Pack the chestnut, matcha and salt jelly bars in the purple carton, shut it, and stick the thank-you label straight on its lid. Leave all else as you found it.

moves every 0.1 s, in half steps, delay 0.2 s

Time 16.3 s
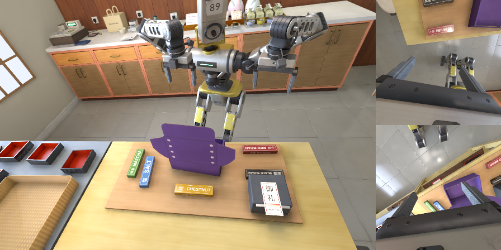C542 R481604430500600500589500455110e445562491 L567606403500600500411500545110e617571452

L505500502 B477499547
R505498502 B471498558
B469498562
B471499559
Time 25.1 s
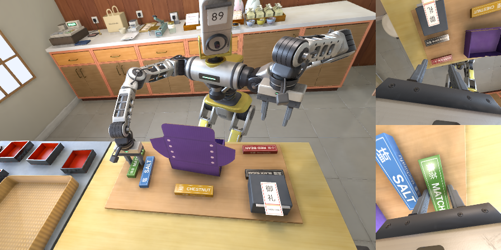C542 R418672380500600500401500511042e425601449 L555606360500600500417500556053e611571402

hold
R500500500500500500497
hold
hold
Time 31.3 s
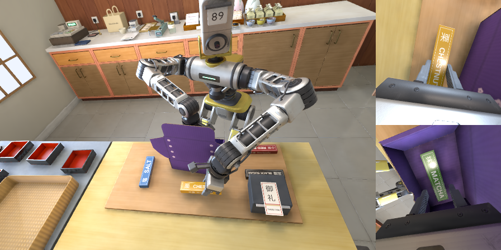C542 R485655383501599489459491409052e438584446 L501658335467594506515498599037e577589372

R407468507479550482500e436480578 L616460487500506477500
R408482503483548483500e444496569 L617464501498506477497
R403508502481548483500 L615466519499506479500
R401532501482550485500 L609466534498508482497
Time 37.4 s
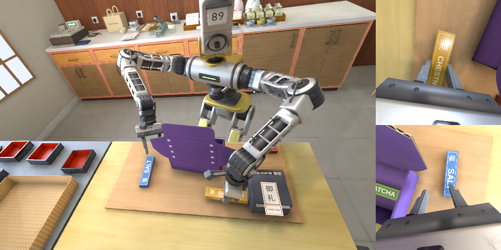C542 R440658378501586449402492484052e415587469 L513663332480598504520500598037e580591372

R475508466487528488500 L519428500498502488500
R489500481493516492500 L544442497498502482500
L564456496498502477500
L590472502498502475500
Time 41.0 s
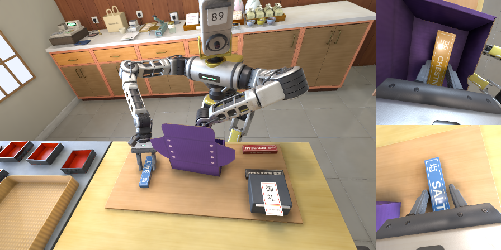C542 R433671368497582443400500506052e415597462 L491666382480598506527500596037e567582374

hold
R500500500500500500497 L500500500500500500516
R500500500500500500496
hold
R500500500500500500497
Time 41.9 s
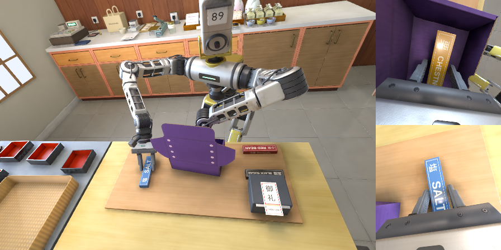C542 R433671368497582443400500506042e415597462 L491666382480598506527500596053e567583374

hold
R500500500500500500497
hold
hold
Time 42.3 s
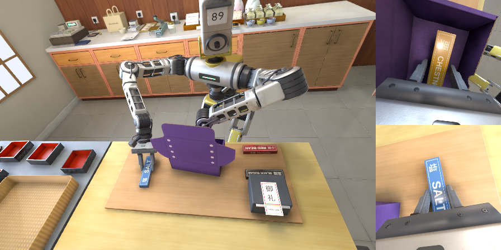C542 R433671368497582443400500506037e415597462 L491666382480598506527500596053e567583374

R499490504 L502486499
R501470510 L502464499
R499450522500496500500 L508446499499498503500
R497442539503492501500 L517440500498496505500
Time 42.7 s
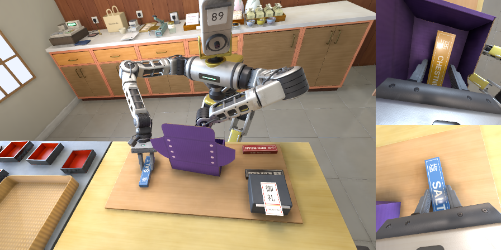C542 R433668369497582443400500506037e415596464 L491663382480598506527500596053e569581375

R492442562505482502500 L536442500494492508500
R490448586506470504500 L560446496493486515500
R496456592508462504500 L581452489494480519500
R513462585507458502500 L587456476494476519500
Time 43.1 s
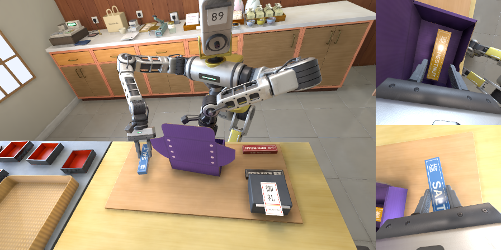C542 R432656382503584445400498492037e409591478 L499650381473596501521505598053e583578379

R530468566506456500500e486504556 L588458461498474520500
R546472545506456500500e495500527 L588456448503476520500
R567476523504452499500e501502496 L583458441505480521500
R587480501501448496500e504506469 L574462440509484525500
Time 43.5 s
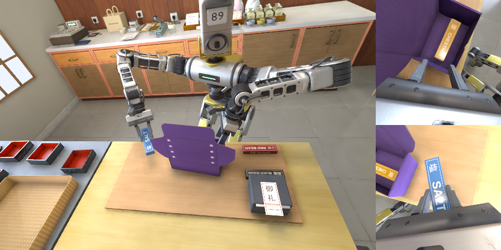C542 R437649397518586452408498461037e405591491 L518640374459591493502508600053e612591388

R600486484500446494500e512506443 L560468436509486525500
R608492469498446494500 L544476425507488525500
R611498459496448495500 L527484427504488522500
R609504455496450495500 L516490442502492516500
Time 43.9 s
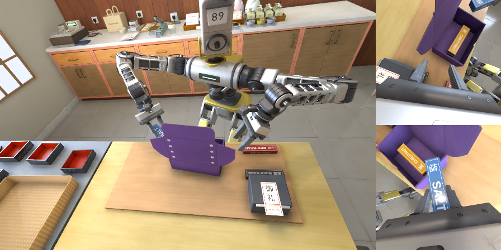C542 R458646394538585464430501428037e408593480 L531633360442581493490502599053e624611394

R606506458496452495500 L508492461501494510500
R601510462497456497500
R585510470497464497500
R560506479497474497500e536514451
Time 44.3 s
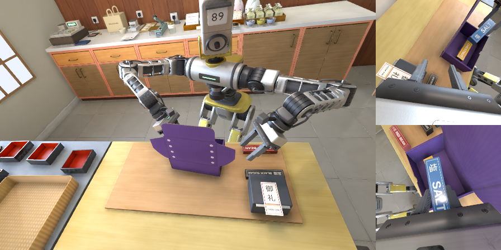C542 R482647385551583478460501408037e417598459 L533631351436576491486499599053e625613394

R533502486499486496500e522506473 L500500500
R513502493499494498500
hold
hold
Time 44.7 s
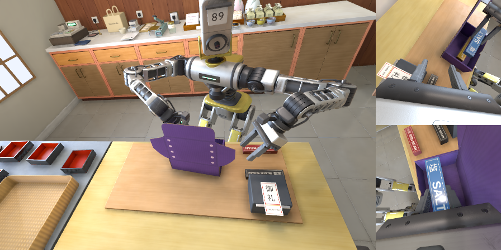C542 R491648382555582485473500404037e423600452 L533631351436577491485500599053e625613394

R496530501
R494560502
R496560501500502500500
R498542501
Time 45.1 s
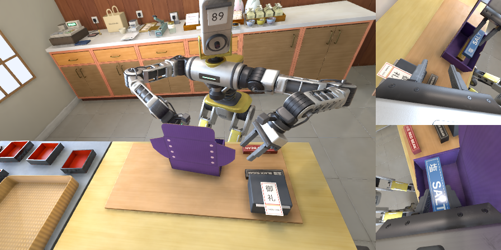C542 R490655382555582485473500404037e422604452 L533631351436577491485500599053e625613394

R500522500
hold
hold
R500500500500500500515
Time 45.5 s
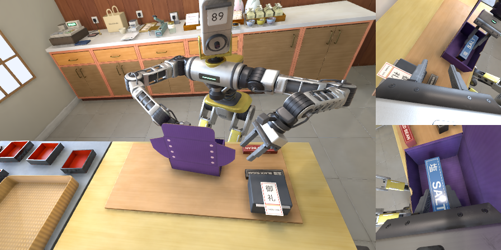C542 R490660382555582484472500404037e421607452 L533631351436577491485500599053e625613394

hold
hold
hold
R498496501
R496474501
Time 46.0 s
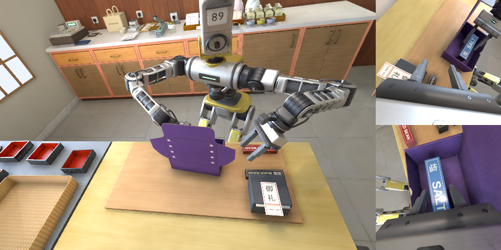C542 R490660382555582484472500404052e421607452 L533631351436577491485500599053e625613394

R491452503
R481448507498508505500
R468458511496516512500
R441472519492528520500e479438550
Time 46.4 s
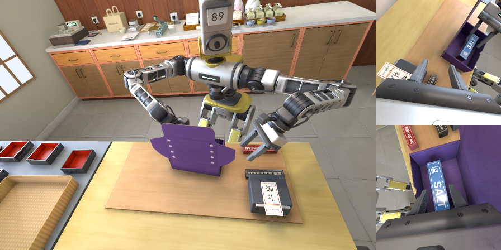C542 R488652383554583482470499405052e420602454 L533632351436577491485500599053e625613394

R417482523490536525500
R397476519492530520500
R386466513499520509500
R387458504502514495500
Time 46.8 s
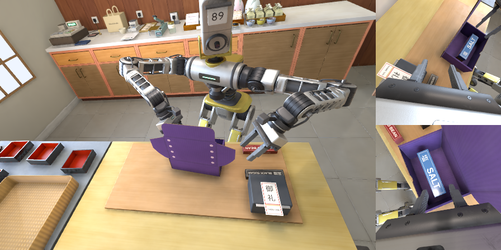C542 R471647387535588467451487414052e415591467 L533631351436576491485500599053e625613394

R397454496500512483500
R412456478499512473500
R429458459496512472500
R450466454496510478500
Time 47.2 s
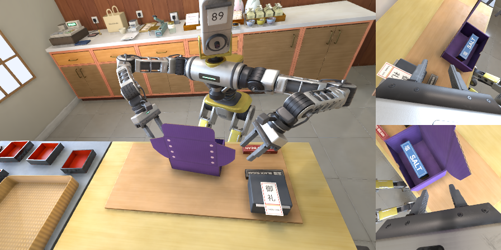C542 R448637385541583463441493419052e409595476 L533631351436577491485500599053e625613394

R468474463497508484500e507506478
R484486478497506491500e505500490
hold
R500500500500500500500
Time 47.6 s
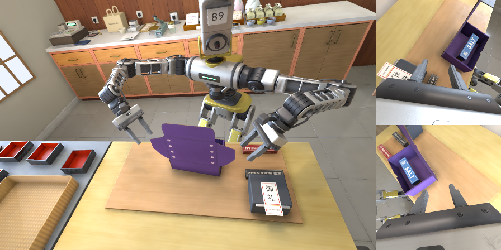C542 R440631378549577459436500423052e410597472 L533632351436577491485500599053e625613394

hold
hold
R518502490500502500482 L480502503500500500482
R536504481 L459504504500498500500
R543506477500508500500 L453504504500492500500
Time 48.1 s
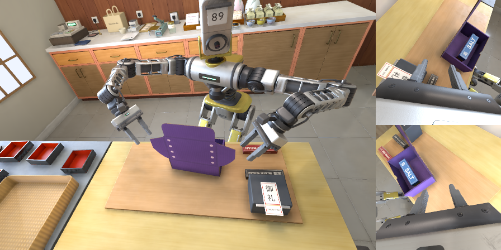C542 R440631378549577459436500423052e410597471 L533631351436576491485500599053e624611394

R539502478500518500500 L455502503500484500500
R535500479500526500500 L460500501500476500500
R529500481500532500500 L464500500500466500500
R523500488500546500500 L473500501498454501500e485472493
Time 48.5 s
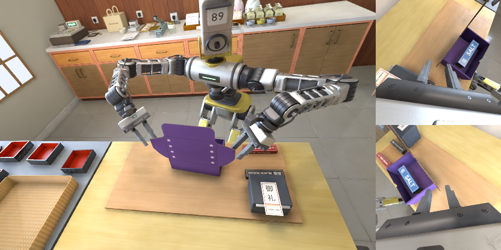C542 R449632373545577454429500430034e412594469 L523632352438577485477500597035e620602391

R516498497500558500500 L485498505498444501500
R511498507500562500500e534416520 L496498512501438502500
R510500516500558500500 L500498519501440502500
R514500521499544498500 L500500523501456502500
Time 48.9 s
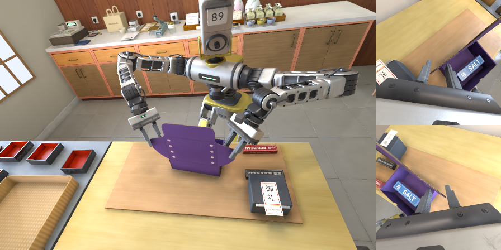C542 R454632371526577441409500460034e417581471 L518632352447577463444501583035e616594390

R519502523499526498500 L497502529501474502500
R523502524500508500500 L493502534503492501500
R530502525500492500500 L490502537503508501500
R535500526500476500500 L486500539500524500500
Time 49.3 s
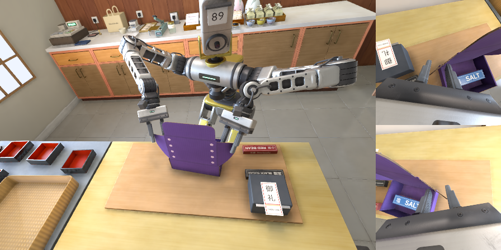C542 R457632375509576436401500486034e424570474 L518632358459576450423500564035e612587390

R538500523497464499500 L480500541498536501500
R535502515495450498500 L480500533495550504500
R527502510493440498500 L482502521494560506500
R513498502489438504500 L488500508489562504500
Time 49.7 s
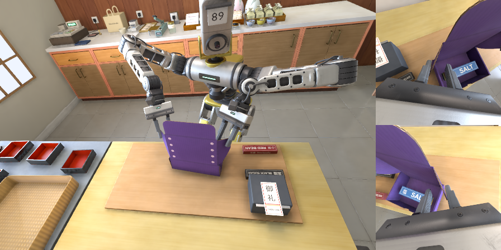C542 R464632381522575438406500466034e417577477 L514632366449576459438501578035e616591391

R504496499484438510500 L496498501481560500500
R497496497481438513500 L503496497478560497500
R497494497480438516500 L504494494476562498497
R499494498478438516500 L502494495474562499500
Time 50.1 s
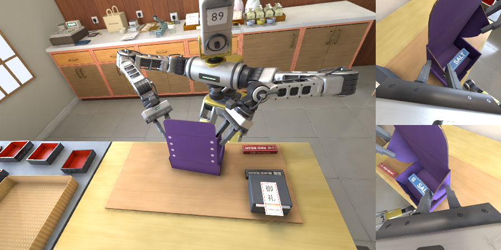C542 R465632381545572447430491429035e410593475 L513632368434572478478509597036e621602391

R506496498477436514500e503534471 L501496497473564501500
R511500496477434512500 L497500499473566503500
R516502497478432510500 L495502498475564502500
R523504500479436507500 L493504505478560504500
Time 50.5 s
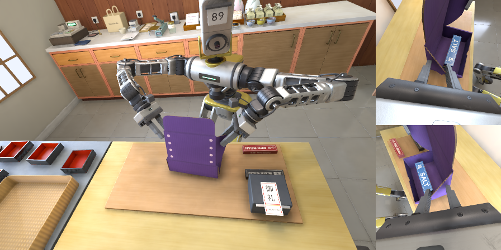C542 R461631381556571457467472410036e409601472 L516631365429571495520527594035e622605392

R530506506482444504500 L491508516481552507500
R540510518487460500500 L492512530490536508500
R546514528492472496500 L491516541498524507500
R549518536 L492520549
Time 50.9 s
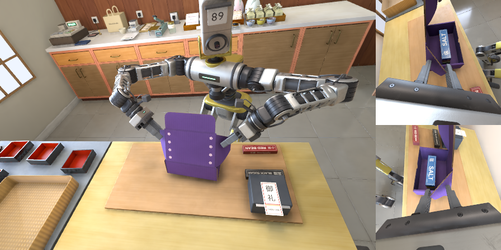C542 R458632381565570470501460408036e409606469 L518632365429570509550541577035e622606391

R551522537498486494500 L491524552499510504500
R551528537 L491530554501508504496
R551534537501488496500 L492538556503508503500
R551544537504490494500e494514513 L494548555504508501509
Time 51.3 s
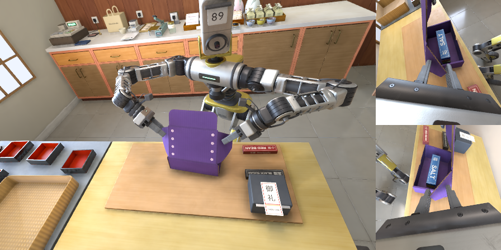C542 R460636389567568471504458410037e406609475 L520636372428568511552543574035e625614394

R549562538507492495500 L495564557509506497500
R546580535514494497500 L493578553512504492500
R494484483498498501500 L496484482496502499500
hold
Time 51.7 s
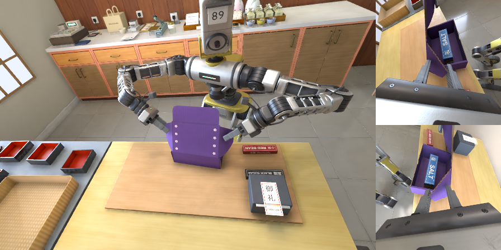C542 R464642397569566471501458409035e403612481 L522643381425565512548542577035e628625400

R488472489497498503503
hold
R500502500
R501500496500500500497 L498502494
